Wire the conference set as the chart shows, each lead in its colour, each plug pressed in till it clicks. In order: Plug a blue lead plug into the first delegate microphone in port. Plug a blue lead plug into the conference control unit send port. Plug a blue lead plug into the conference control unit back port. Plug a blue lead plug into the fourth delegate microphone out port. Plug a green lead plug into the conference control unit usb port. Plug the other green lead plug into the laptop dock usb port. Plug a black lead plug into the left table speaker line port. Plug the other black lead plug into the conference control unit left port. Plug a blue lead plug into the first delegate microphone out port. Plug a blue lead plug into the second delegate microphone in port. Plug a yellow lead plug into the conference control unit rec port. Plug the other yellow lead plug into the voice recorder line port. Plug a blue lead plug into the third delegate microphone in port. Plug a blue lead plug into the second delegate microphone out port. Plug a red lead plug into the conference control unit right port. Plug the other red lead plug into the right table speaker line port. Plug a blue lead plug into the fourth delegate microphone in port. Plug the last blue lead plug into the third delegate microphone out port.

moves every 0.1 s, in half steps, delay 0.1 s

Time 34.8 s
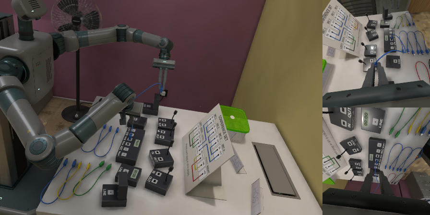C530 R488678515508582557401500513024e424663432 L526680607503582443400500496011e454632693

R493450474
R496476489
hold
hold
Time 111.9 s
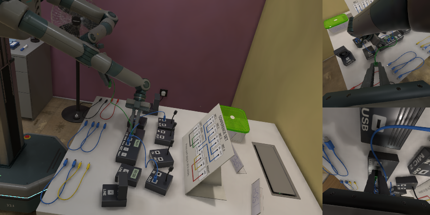C530 R493723553492579439599500487011e426629577 L452681602553579469449500414015e430619706

R496500499504500498513e517486454
hold
R494492498
hold
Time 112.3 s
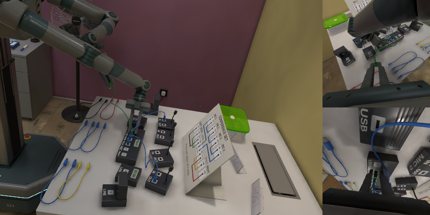C530 R494724553492580440599500487026e428627569 L453681602552579469449500414015e430619706

R493484505
R496474512
R499444530
R501418550
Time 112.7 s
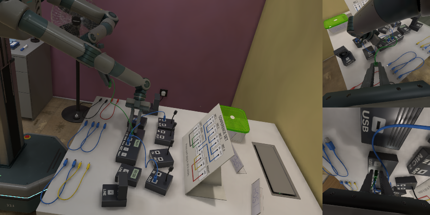C530 R494722554492580441599500487024e430625567 L452681602553579469449500414015e430619706

R503392567
R505378573
R507372578
R505370579500500503500
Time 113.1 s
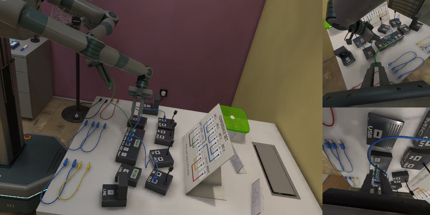C530 R495706565493580441599499487024e435613563 L452681602553579469449500414015e430619706

R505370576
R505372576
R504378571
R504392562
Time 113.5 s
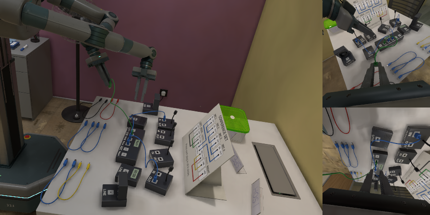C530 R497683579492580441599500487024e438600569 L452681602553579469449500414015e430619706

R500420544
R499450527 L498498499
R498476509
hold
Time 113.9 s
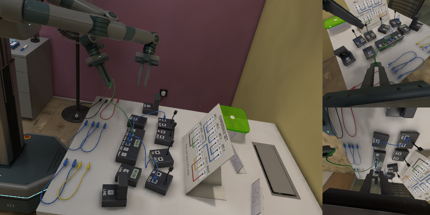C530 R498668588492580441599500487024e438592576 L452681602553579469449500414015e430619706

hold
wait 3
R494500498
hold
hold
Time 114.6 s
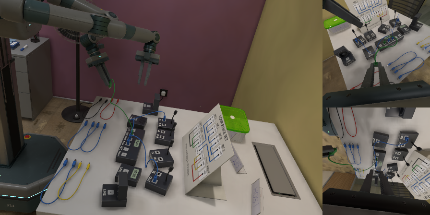C530 R498666589492580441599500487024e438592577 L452681602553579469449500414015e430618706

hold
R498504499501502498476
R499512502503506493500
R502526507511518480500
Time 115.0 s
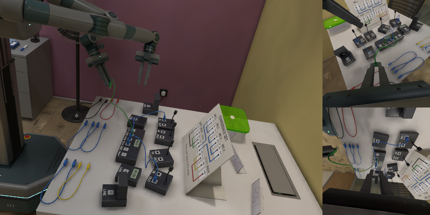C530 R498667588492580441599500487010e438592577 L452681602553579469449500414015e430618706

R505538509521530465500
R509552515531546453500
R512560517539556449500
R512566523544564449500
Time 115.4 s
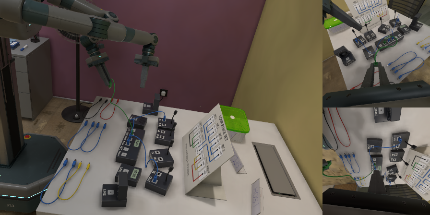C530 R499673590498587450594485470000e439593568 L453681602553579469449500414015e430619706

R514570524548568451500
R514574527551570456500
R514578527554570462500
R516586528555568467500
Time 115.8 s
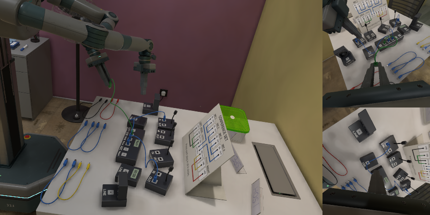C530 R502686595511596474567474431000e439599552 L452681602553579469449500414015e430619706

R516594528554566475500
R515602525544552481500
R512608520530534488500
R509612515516516493500
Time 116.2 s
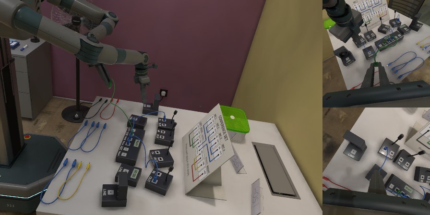C530 R505702600521598498530492405000e434612542 L452681602553579469449500414015e430618706

R506606505
R504578473
R505544437
R507516415
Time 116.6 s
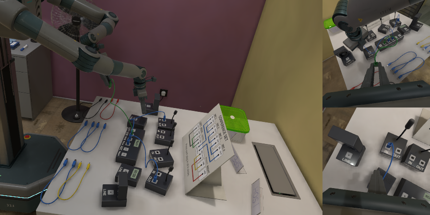C530 R507721600524597503523498403000e431623546 L453681602553579469449500414015e430619706

R506504417
R504500429
R501498442
R501498457
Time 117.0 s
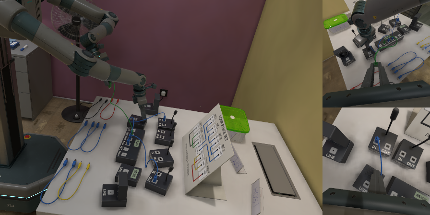C530 R508723586524597504523498403000e429624537 L452681602553579469449500414015e430619706

R500498472
R498498483
hold
R497498497
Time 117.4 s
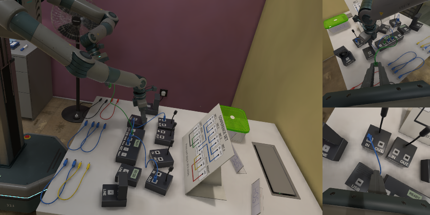C530 R509723580524597504523498403000e428624533 L452681602553579469449500414015e430619706

hold
hold
R497496500
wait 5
R499496502
R500496503
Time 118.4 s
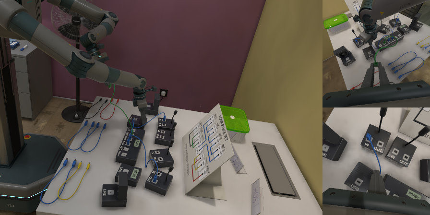C530 R509723579524597503523498403000e428624533 L452681602553579469449500414015e430619706

hold
hold
hold
L504502498
L517508495498496499500
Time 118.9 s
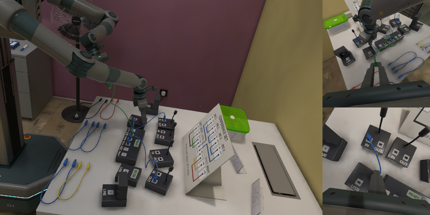C530 R509723580524597503523498403000e428623533 L452681602553579469449500414015e430619706

L543526491500478500500
L573544487500458500500e501536439
L602562480500450500500e500544418
L618572475498452499500e498542411
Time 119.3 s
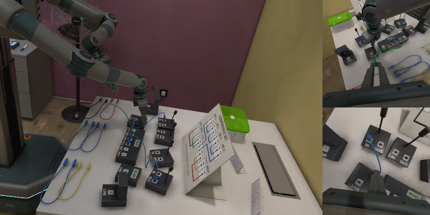C530 R509723580524597503523498403000e428623533 L459685601555579475459500409015e430622701

L625580470500468497500e496536417
L621586469500484497500e495530424
L605588472e492530431
L584590476e488530439
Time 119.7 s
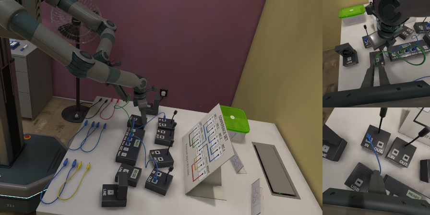C530 R509723580524597504523498403000e428623533 L481699595560579488480500402015e430628686

L555580483
L530566491
L511544499
L502524501
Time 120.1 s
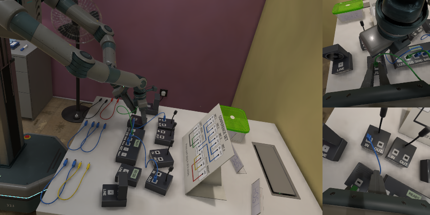C530 R509723580524597504523498403000e428623533 L493714592560579488481500402015e427633677

hold
hold
hold
hold
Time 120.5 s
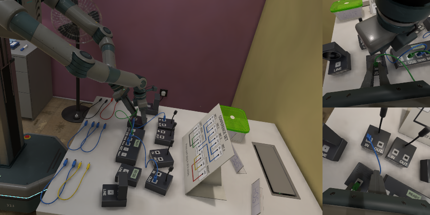C530 R509723580524597504523498403000e428623533 L494718592560579488480500402015e426635676

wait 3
L499504502
L500510503500498500500
L499512502
L499510502
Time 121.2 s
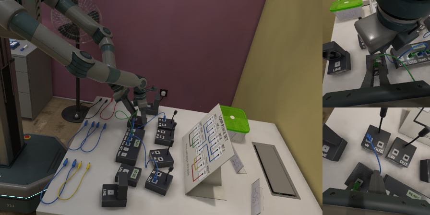C530 R509723580524597504523498403000e428623533 L494719592560579488481500402015e426636675

L497510503
L497510503
L496510502
L499510502
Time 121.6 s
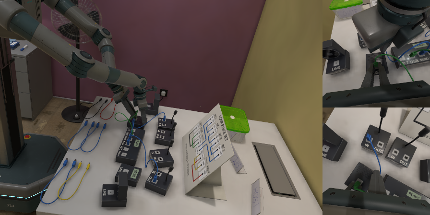C530 R509723580524597504523498403000e428623533 L494721592560579488481500402015e425637675

hold
hold
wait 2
L499508502
L499512502
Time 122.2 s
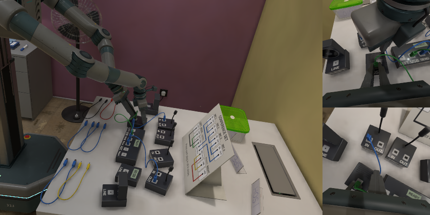C530 R509723580524597504523498403000e428624533 L494722592561579488481500402015e425638674

hold
hold
L499508502
hold
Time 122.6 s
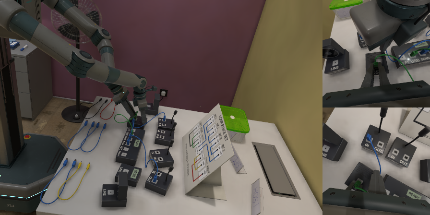C530 R509723580524597504523498403000e428624533 L494722592561579488481500402015e424638674

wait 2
L499506502
L499508502
L499512502
L499514502
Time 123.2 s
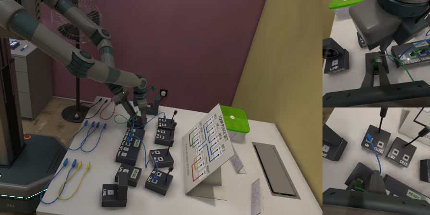C530 R509723580524597504523498403000e428624533 L494723592561579488481500402015e424638674

hold
L499516502
hold
hold
L499508502
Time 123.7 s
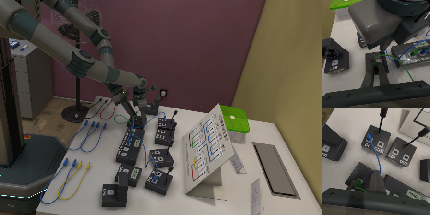C530 R509723580524597503523498403000e428624533 L494723592561578488481500402015e424639674

L499502502502500504514e505488497
L499500502500500503513
hold
hold
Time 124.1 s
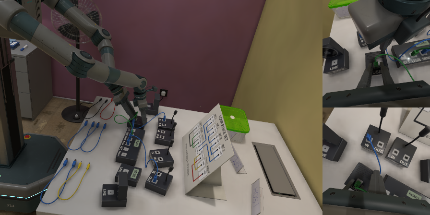C530 R510724580524597504523498403000e428624533 L494724592560579488481500402028e425638674

L494492501
L492486501
L485474503
L465448508
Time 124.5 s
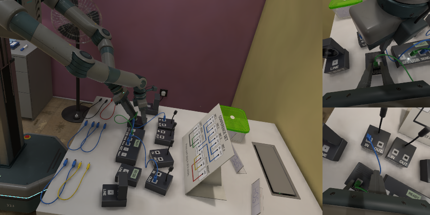C530 R509723580524597503523498403000e428623533 L493722592560579488481500402028e425638674

L446422513
L431396516e520462552
L422380517e524454550
L419372517e524450543
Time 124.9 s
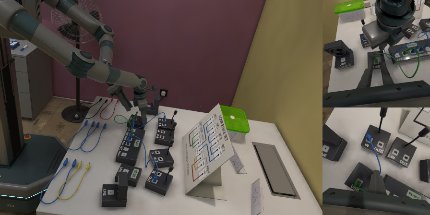C530 R509723580524597504523498403000e428623533 L484708594561579488481499402028e427634682

L419374517502500501500e521454535
L419372517e520452526
L421372515e520452516
L425380516e521452509
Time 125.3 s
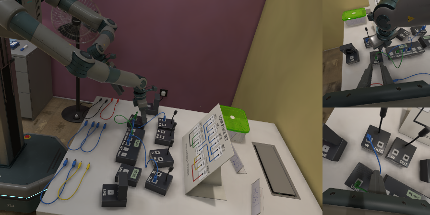C530 R509723580524597503523498403000e428623533 L470685597560579488481499402028e431626689

L432394514e519458502
L450420511
L467450506
L485476503
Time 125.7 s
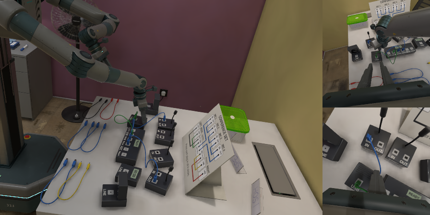C530 R509723580524597503523498403000e428624533 L459668599560579488481499402028e434618690

hold
L497496500
hold
hold
